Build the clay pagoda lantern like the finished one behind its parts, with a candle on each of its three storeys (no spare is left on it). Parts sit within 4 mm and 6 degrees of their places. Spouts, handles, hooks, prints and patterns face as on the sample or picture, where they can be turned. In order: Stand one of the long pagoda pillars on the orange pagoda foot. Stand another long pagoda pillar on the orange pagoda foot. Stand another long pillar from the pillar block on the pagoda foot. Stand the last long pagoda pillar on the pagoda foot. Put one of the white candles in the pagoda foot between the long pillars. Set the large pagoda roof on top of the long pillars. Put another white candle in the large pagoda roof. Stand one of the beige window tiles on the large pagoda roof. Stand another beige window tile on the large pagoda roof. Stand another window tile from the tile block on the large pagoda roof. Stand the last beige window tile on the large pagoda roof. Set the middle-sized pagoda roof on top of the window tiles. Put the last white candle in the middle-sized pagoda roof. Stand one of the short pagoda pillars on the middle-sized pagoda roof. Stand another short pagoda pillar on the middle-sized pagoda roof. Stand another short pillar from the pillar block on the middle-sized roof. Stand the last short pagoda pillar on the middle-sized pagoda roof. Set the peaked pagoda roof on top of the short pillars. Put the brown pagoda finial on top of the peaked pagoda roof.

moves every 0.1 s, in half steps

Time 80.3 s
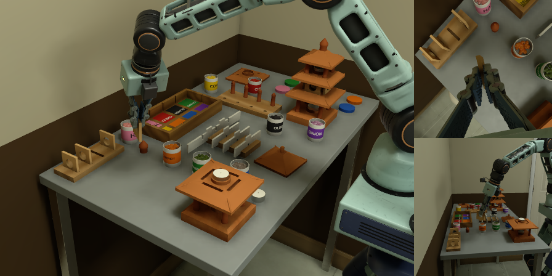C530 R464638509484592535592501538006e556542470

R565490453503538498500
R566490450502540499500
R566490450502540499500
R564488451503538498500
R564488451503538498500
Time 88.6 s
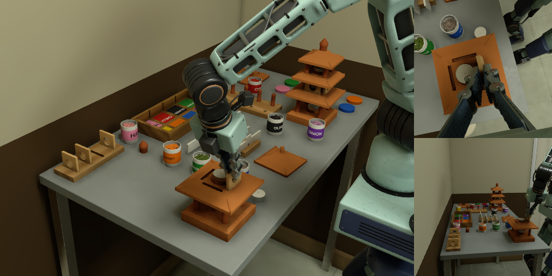C530 R520645467524590536583501444006e574532451

R503506505489500509500
R503506505489500509500
R503506505491500505500
hold
hold
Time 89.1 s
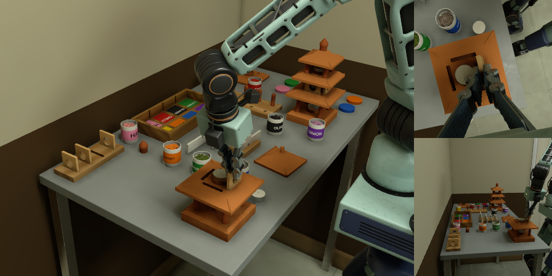C530 R521646468519594529583501444006e578529455

R500500500500500500500
hold
R500500500
hold
R500500500500500500514
R500502500
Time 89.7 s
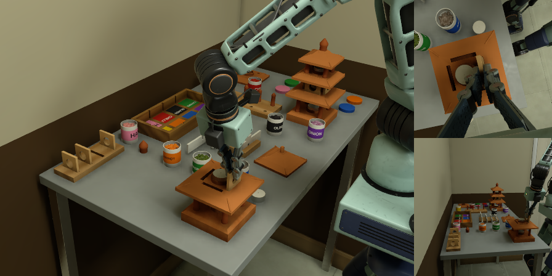C530 R521646468518594529583501444006e579529455

hold
R501502502
hold
hold
hold
hold
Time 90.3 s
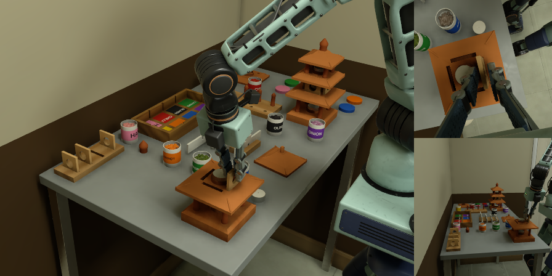C530 R521646468518594529583501444020e578529455

R500484500
R500466500
R500446500
R500436500
R499448498
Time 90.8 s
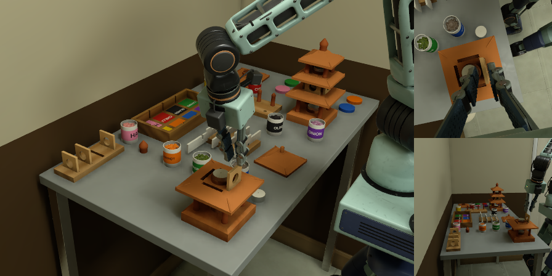C530 R521634468518594528583501444020e584527457

R500468500
R500486500
hold
hold
hold
B504496500
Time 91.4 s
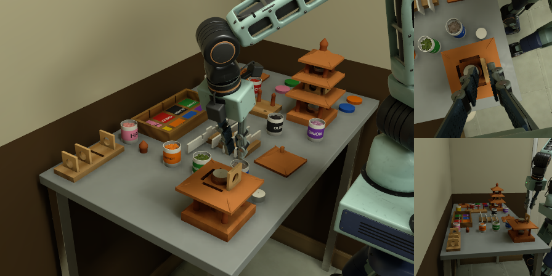C530 R521631468518594529583501444020e586526458

B511490500
R499500503 B519482500
B524476500
B529471501
B532469501
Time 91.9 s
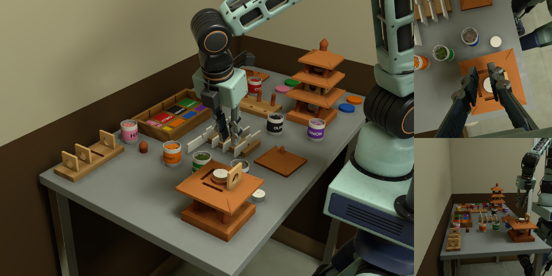C530 R518631485518594529583501444020e583526472

B534467501
B533468500
B530470500
B526475500
B521480501
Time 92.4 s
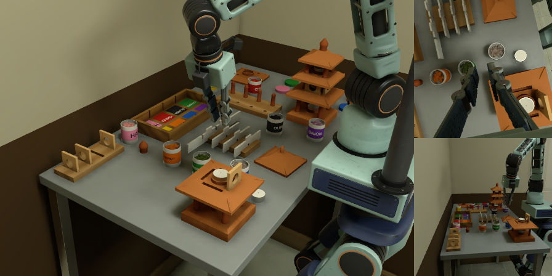C530 R513631506518594528583501444020e578526495

B513488501
R501500497502500499500 B506495500
hold
hold
hold
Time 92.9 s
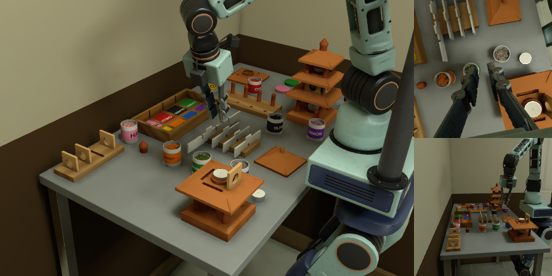C530 R512631510519594529583501444020e576526500

hold
hold
R488504502500498500503
R471510505500496500503
R448516509498486501500
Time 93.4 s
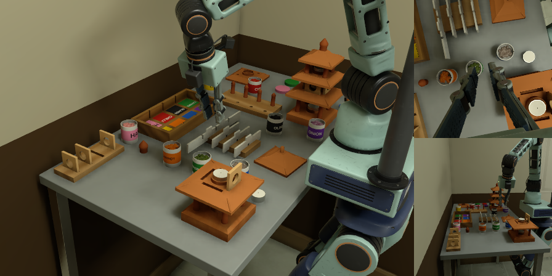C530 R508633511518594529584501446023e574527499

R434520513497474502500
R434520513497468502500
R435520512497464502500
R435520512495464503500
R437520511495464503500
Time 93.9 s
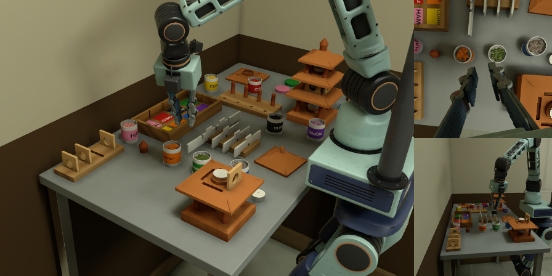C530 R490638514508595530597500475023e563532498

R437520511497462502500
R437518511497464502500
R435520512495464503500
R437520511494464501500
R437518511496462500500
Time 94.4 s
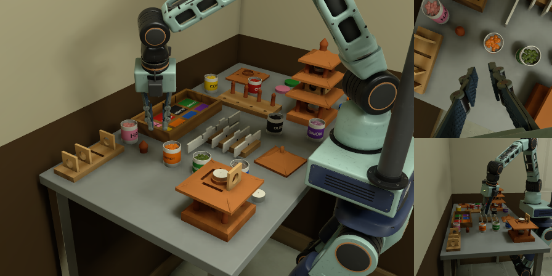C530 R472643517498596527600500509023e554537500

R435520512496462500500
R435520512496464500500
R437520511496464500500
R439520510496464500500
R437520511496462500500
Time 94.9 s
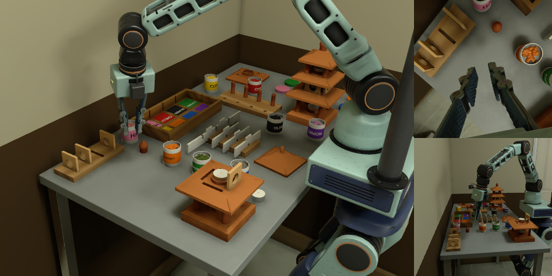C530 R455649520491597521590499543023e543545505

R435520512496462500500
R437518511496464500500
R438518512496464500500
R435520512497462499500
R437520511496464498500
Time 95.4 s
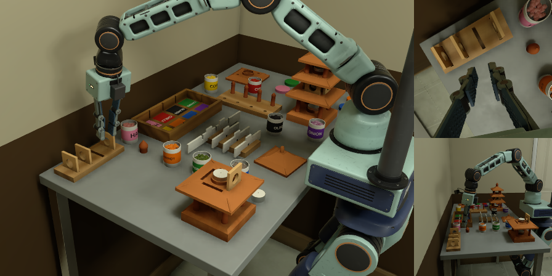C530 R439653523487598514572500569023e532558512

R436520509496466498500
R435520512497472499500
R440520511498478501500
R457514509
R472506504501496502500
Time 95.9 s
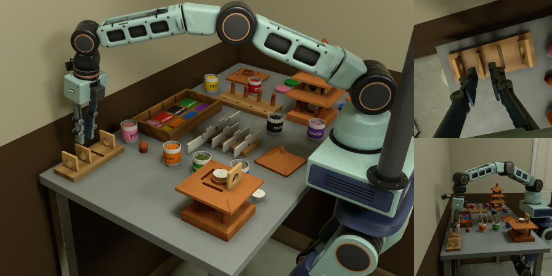C530 R423659526486599509555500584023e520578517

R487502501
hold
hold
hold
hold
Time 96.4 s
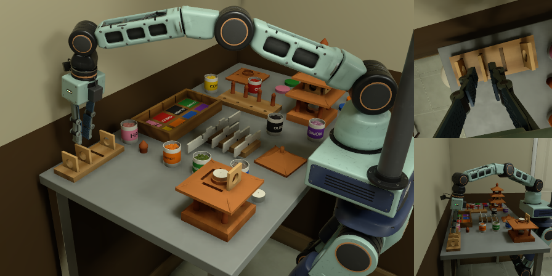C530 R422659526485598510554500584023e519581516

R499512498500502500500
R501526497
R501538497
R500540500
R500534500500502500500
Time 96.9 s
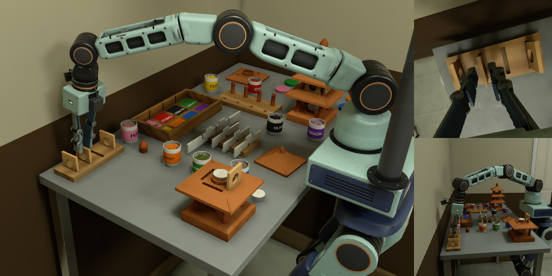C530 R422667526486598510555500583023e518583516

R500522500500502500477
R500510500
hold
hold
hold
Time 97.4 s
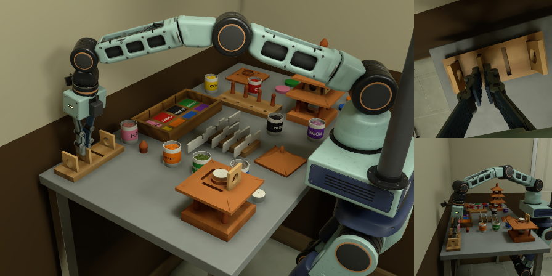C530 R422669526486598510556500583006e518584516

hold
hold
R500486500
R502466499
R510440494
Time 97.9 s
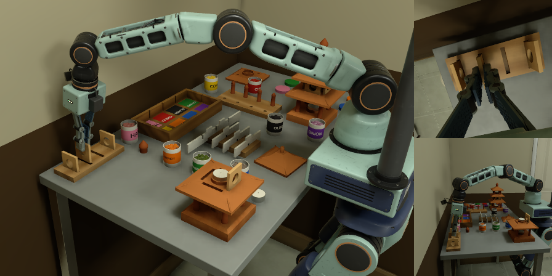C530 R422664526486598510556500583006e519582516

R524424489500496500500
R537424484500486500500
R546442480500474500500
R545462481500468500500
R538472483500464500500
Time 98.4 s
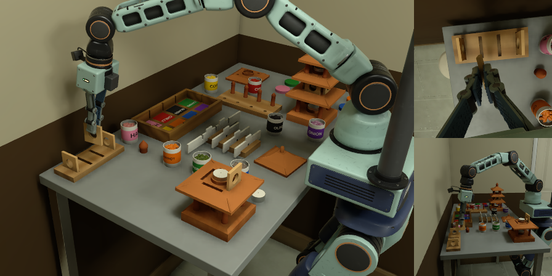C530 R433648521483598507538500592006e529562517

R533480486500462500500
R532482484500460500500
R532484484498462501500
R533486486498464501500
R533486486500462500500
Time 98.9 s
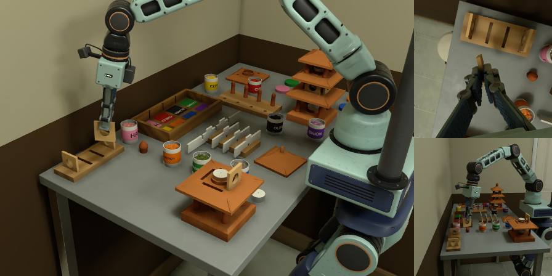C530 R441644517480598500503500600006e538551521

R535486485500462500500
R535486485500462500500
R535488485498462501500
R535490485498462501500
R535490485498462501500
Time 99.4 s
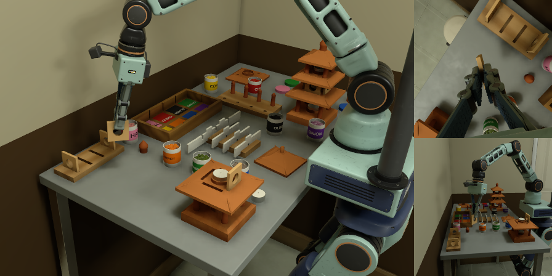C530 R451641513480598493467500594006e546544525

R535488485500464500500
R535488485500462500500
R534488483498462501500
R535490485497462499500
R535490485499462498500
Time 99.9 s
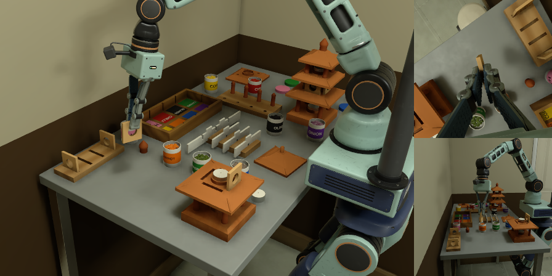C530 R460638509483598487439500579006e553540529

R535488485500462500500
R535488485498462501500
R535488485498462501500
R533490486498464501500
R535490485497462499500
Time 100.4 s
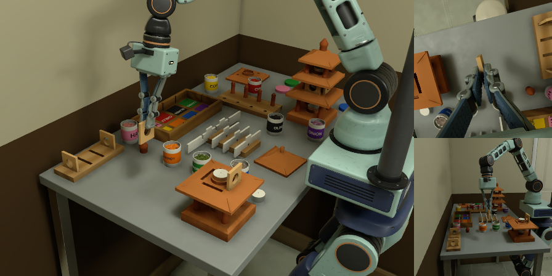C530 R469635505488597481415500553006e558537531

R537488484497462499500
R535488485500462500500
R535490485500462500500
R535490485497462499500
R536490486497462499500
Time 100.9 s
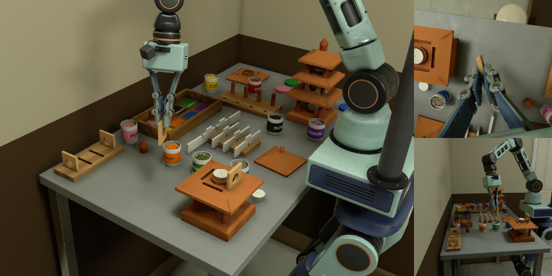C530 R480632500496597476401500516006e562535533

R535488485498462501500e511498512
R537488484500462500500
R536490486499462498500
R535490485497464499500
R535490485497462499500
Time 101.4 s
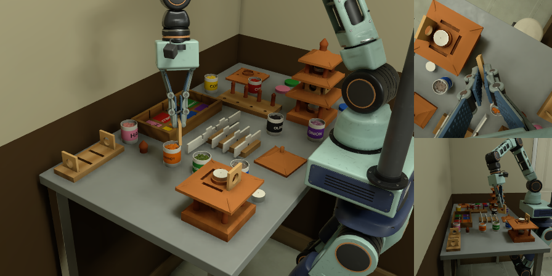C530 R488630496504597476401500484006e566534535

R535488485497462499500
R535488485499462498500
R535490485499464498500
R536490486499462498500
R536490486497462499500
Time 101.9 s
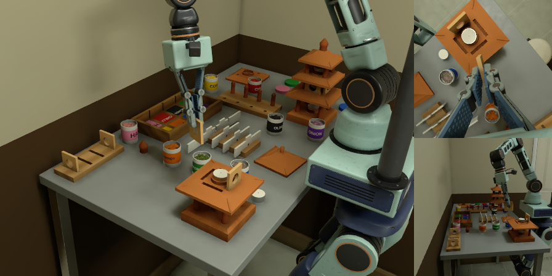C530 R498627492513597478414500450006e568533535

R536490486497462499500
R537488484499462498500
R537488484500464500500
R548488479500464500500
R556490477499468498500
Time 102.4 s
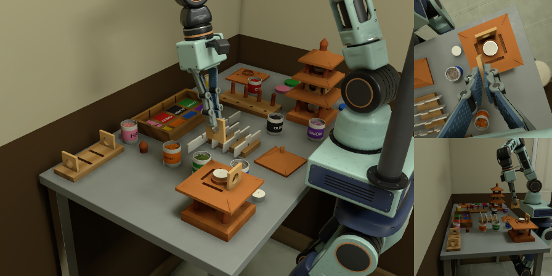C530 R510624487521596484439500421006e571531534

R554504478499478498500
R539520484
R522526490499498498500
R507522496
R500512500
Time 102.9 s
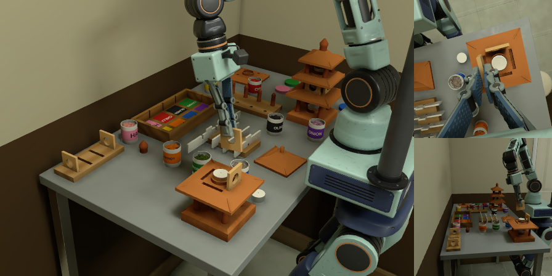C530 R518628484523596485444500417006e574530532

R500504500
hold
hold
R498518501
R498536501
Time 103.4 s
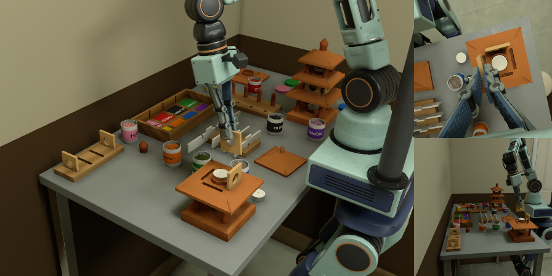C530 R518631484523596485444500417006e573530532

R498550501500502500500
R498552501
R500544500
R500528500
R500512500
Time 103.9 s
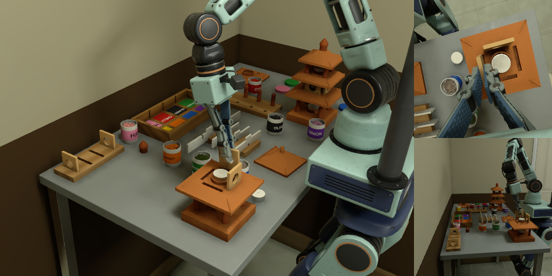C530 R517642484523596485444500417006e567533535

R500502500
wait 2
R500500500
R500504500498502501500
R502506499
R502506499
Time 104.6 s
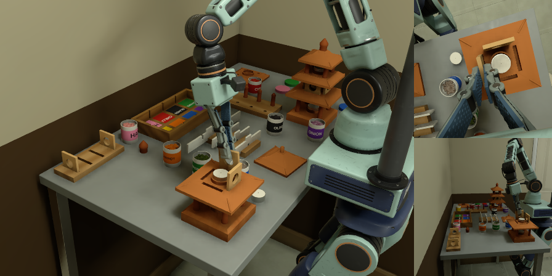C530 R518643484522596484443499418006e567533535

R499506498
hold
R499502498
R499502498
R497502499
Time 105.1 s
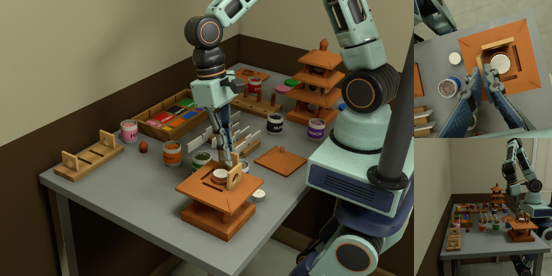C530 R517644483522596484443499418006e566534536

R497504502
R498506504502500503500
R503506501505500509500
R506506499507500512500
R505506497509500511500
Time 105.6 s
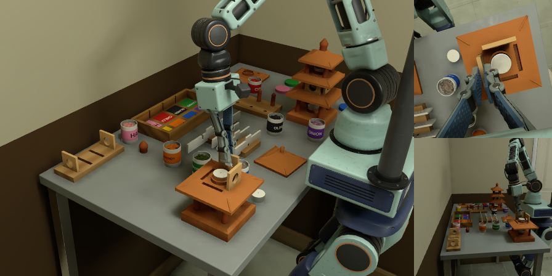C530 R518645483516598488443499418006e569532533

R505508497508500509500
R503506498504500507500
hold
hold
R500502500502500499514
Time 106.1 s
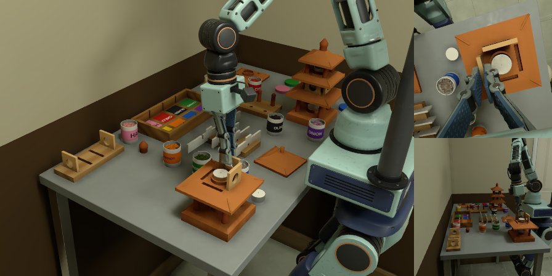C530 R518646483512599490443499418006e572530530

hold
hold
hold
hold
hold
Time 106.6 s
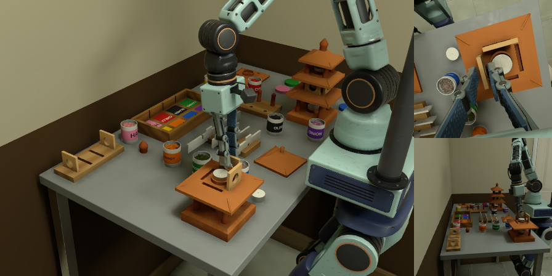C530 R518646483512599491443500418020e571530530

hold
hold
R500486500
R498470501
R485454511
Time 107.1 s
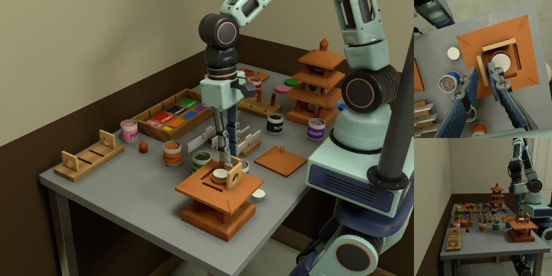C530 R518642483512599491443500418020e574529529

R469450522500504500503
R456466532499518498503
R450488538500528500500
R454500533500534500500
R462504526500538500500
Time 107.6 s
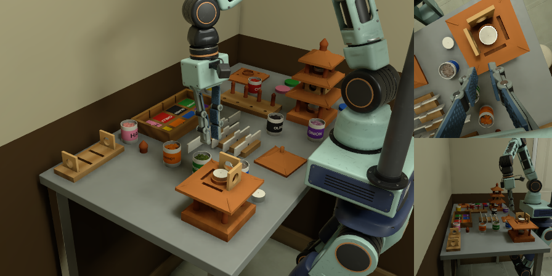C530 R506636492510599488426499432023e573530531

R467506523503538501500
R468506525503538501500
R467508523501538502500
R467508523501538502500
R467508523503538501500
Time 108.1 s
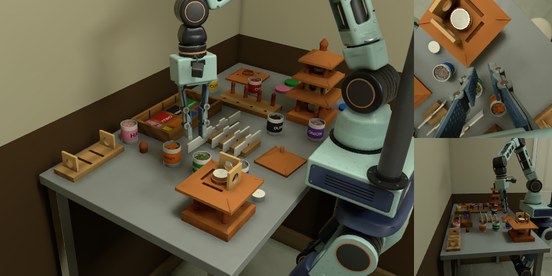C530 R499638498505599486408499460023e570531532

R469508522502536499500
R469508522500538500500
R468508525501538502500
R470508524503538501500
R469508522503538501500
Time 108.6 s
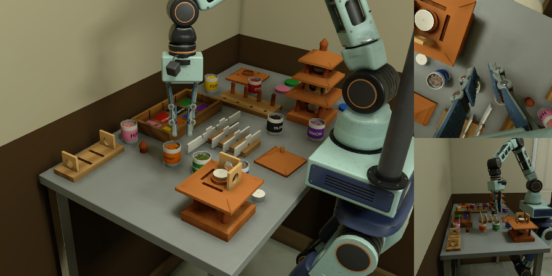C530 R489640504500599487400500498023e566533533

R467508523501538502500
R467508523500538500500
R467508523500538500500
R469510522502536499500
R470508524503536501500
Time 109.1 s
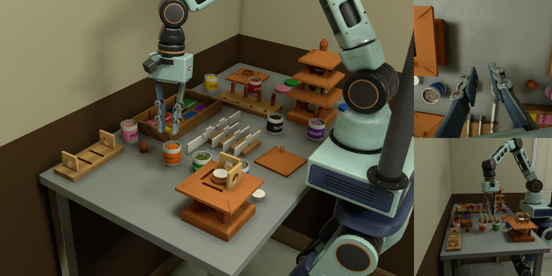C530 R481642511496599488406500533023e562535533

R469508522503538501500
R469508522500538500500
R469508522500538500500
R468508525502538499500
R469508522502538499500
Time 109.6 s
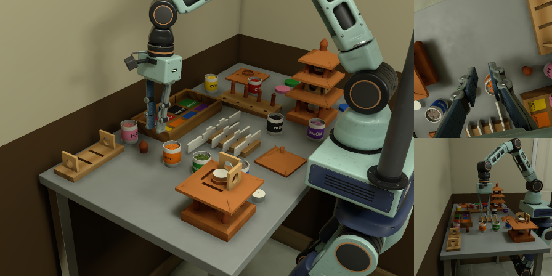C530 R472644517492599491423500564023e557538533

R469508522502538499500
R468508525503538501500
R468508525501536502500
R470508524500536500500
R469508522502538499500
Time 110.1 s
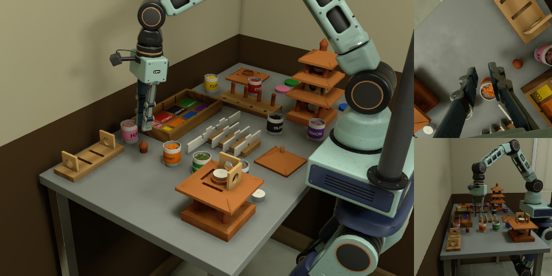C530 R464646524490599494451500587023e551542532

R469508522502538499500
R469508522500536500500
R468508525500538500500
R467508523502538499500
R469508522502536499500
